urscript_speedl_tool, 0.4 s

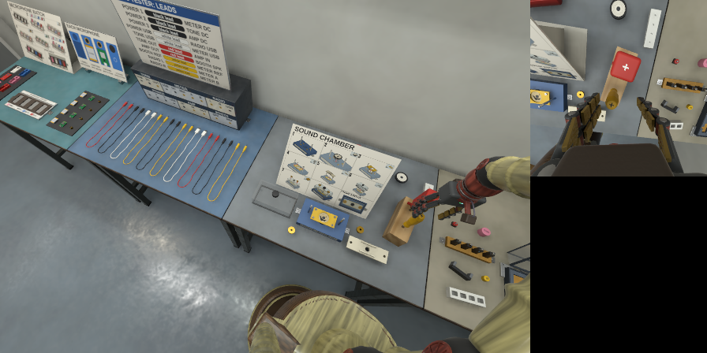R 563 772 273, 0 100 -1, 97 -1 -23, 75. Base. Camera 987, 0 88 48, 100 0 0

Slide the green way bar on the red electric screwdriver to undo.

speedl(in_tool([0.146, 0.030, -0.088, 0.02, 0.01, 0.73]), a=5)
rq_move(111)
set_base([0.000, 0.000, 0.000])
